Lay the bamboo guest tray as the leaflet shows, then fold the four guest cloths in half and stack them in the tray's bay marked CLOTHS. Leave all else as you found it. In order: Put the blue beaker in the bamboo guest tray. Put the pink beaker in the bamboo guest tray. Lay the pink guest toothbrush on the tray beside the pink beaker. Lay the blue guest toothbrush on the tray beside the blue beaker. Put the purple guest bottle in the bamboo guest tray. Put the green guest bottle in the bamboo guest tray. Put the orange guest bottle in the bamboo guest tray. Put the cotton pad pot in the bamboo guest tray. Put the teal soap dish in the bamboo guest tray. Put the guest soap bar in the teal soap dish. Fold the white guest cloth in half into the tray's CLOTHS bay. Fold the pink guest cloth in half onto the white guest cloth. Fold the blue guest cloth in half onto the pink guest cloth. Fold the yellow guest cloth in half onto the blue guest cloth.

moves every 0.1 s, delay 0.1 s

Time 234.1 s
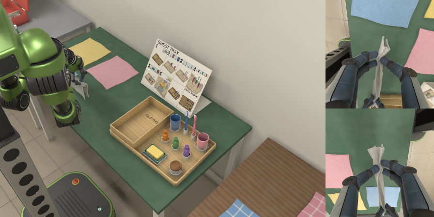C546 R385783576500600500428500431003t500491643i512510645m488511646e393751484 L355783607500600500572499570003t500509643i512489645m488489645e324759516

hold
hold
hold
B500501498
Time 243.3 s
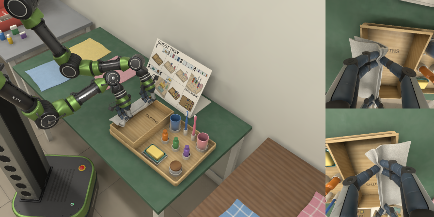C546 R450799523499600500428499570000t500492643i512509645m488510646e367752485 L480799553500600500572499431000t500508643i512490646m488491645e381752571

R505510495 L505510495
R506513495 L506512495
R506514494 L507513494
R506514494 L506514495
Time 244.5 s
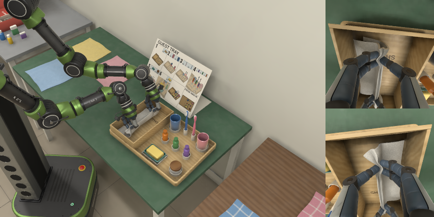C546 R457812518499600500428499570000t500492643i512509645m488510646e371750485 L487812548500600500572499431000t500508643i512490646m488491645e388749569

R505509493 L505509493
R506508493 L506508493
R506507493 L506506493
R506505492 L506505493
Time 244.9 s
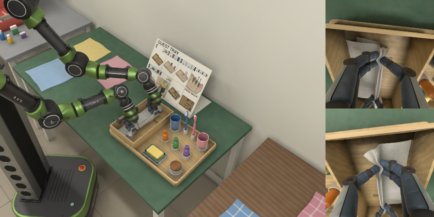C546 R459815516499600500428499570000t500492643i512509645m488510646e372750485 L489815546500600500572499431000t500508643i512490646m488491645e390747568

R506504492 L506504493
R505503493 L505503493
R504502495 L505501495
R503501496 L503500496
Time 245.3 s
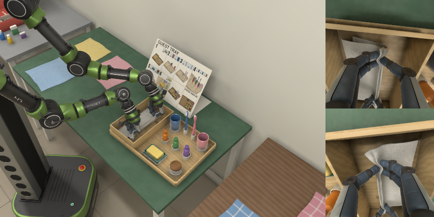C546 R461817514499600500428499570000t500492643i512509645m488510646e373749484 L491816544500600500572499431000t500508643i512490646m488491645e393746567

L501500498
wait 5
Rt500508497i500494497m500492497 Lt500490495i500509496m500508497
R499498499t500506498i500495498m500494498 L500498499t500496498i500505498m500504498
Rt500505498i500496498 Lt500505501i500498500m500496501
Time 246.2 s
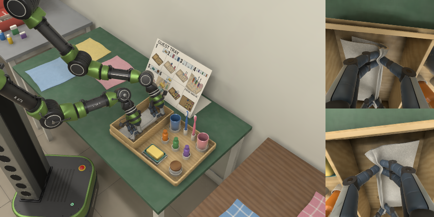C546 R462817513500600500428500570001t500492643i512509645m488510646e374749484 L491817543501600500572499431001t500508644i512490646m488491645e393745567

Rt500501500i500500499m500498499 Lt500507502i500496501m500494501
R500498499t500495502i500504501m500503500 L499498499t500507502i500495501m500495501
Rt500493502i500505501m500504501
Rt500493502m500504501 Lt500501500i500499500
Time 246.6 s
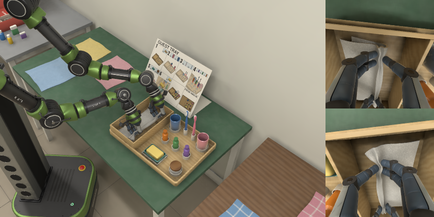C546 R462816513499600500428500570008t500487645i512512646m488512646e374749484 L492816543501600500572499431013t500516646i512486647m488486646e394745567

Rt500496501
Rt500496500i500503500m500504500 Lt500502500i500498500m500497500
R499499499i500503500m500503500 L500498499
R499498499t500496500i500504500m500504500 L500497499t500504500i500496500m500496500
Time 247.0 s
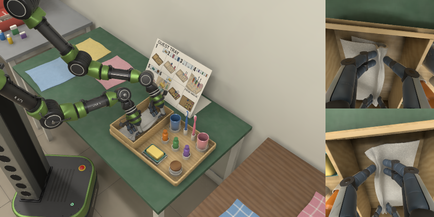C546 R462816513500600500428500570017t500482645i512516646m488516647e374749484 L491816543501600500572499431017t500517646i512484647m488483646e394745567

R500496499 L500496499
R500495498t500497500i500504500m500504500 L500495499t500504500i500496500m500496500
R501494498 L500494498
R500494498t500497500i500504500m500504500 L500494498t500504500i500496500m500496500
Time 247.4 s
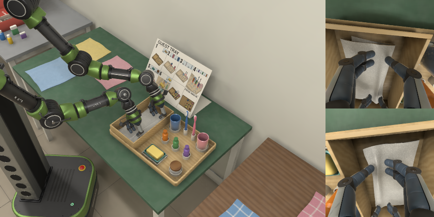C546 R462815512500600500428500570024t500479645i512520646m488520647e374749484 L492815543501600500572499431025t500521646i512480647m488480647e394745567

R500494498 L500493498
R500492499t500497500i500503500m500503500 L501491499t500503500i500496500m500497500
R500489499 L501488499
R500486499t500497500i500503500m500503500 L500486499t500502500i500497500m500498500
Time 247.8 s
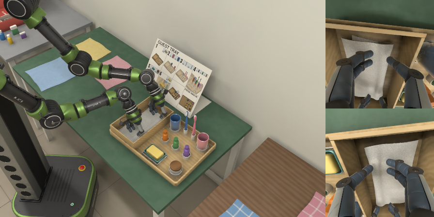C546 R463813512500600500428500570031t500476645i512523646m488524647e374749484 L492812542501600500572499431032t500525646i512476647m488476647e394745567

R500484499m500502500 L499484499t500502500m500498500
R499482499t500497500i500503500m500503500 L498482499t500503500i500498500m500497500
R498479500 L498479500t500502500m500498500
R497477502t500497500i500503500m500503500 L497477502t500503500i500497500m500497500
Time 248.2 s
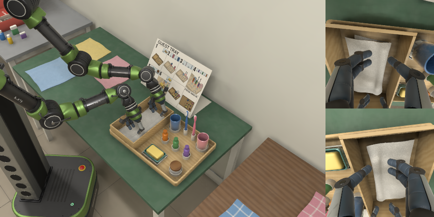C546 R463807512500600500428500570037t500473645i512526647m488526647e374750483 L492807542501600500572499431037t500528646i512474647m488474647e393745567

R495475504t500498500i500502500 L495475504t500502500i500498500m500498500
R494474505t500498500i500503500m500502500 L494474505t500502500i500497500m500497500
R494474505i500502500 L493474505
R494477504t500498500m500502500 L494477504t500502500
